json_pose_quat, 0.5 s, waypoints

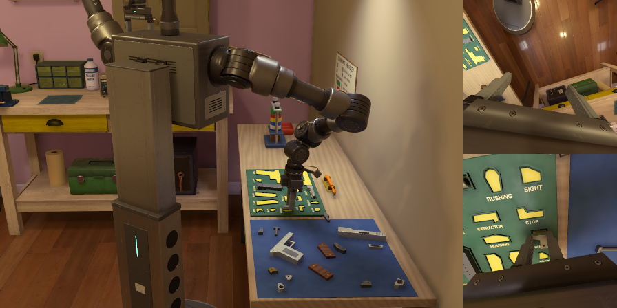R 297 -335 26, -4 5 -100, -78 -63 0, 26. L 366 430 578, 0 0 -100, 0 100 0, 110. Base. Camera -1204 -1049 863, 78 51 -36, 54 -84 0
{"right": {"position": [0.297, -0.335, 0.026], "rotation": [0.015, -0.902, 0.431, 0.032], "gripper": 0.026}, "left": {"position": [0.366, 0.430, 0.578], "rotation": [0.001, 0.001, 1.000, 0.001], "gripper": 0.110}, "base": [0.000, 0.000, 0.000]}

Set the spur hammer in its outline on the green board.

{"right": {"position": [0.296, -0.336, 0.019], "rotation": [0.015, -0.906, 0.422, 0.032], "gripper": 0.018}, "left": {"position": [0.366, 0.429, 0.578]}}
